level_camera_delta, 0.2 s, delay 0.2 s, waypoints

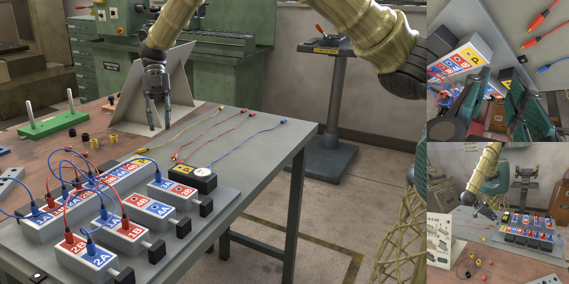R -163 401 1007, 11 78 -61, 98 1 18, 33. Camera 548, 0 42 91, 100 1 0

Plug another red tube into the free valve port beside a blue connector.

R520518543468516497500
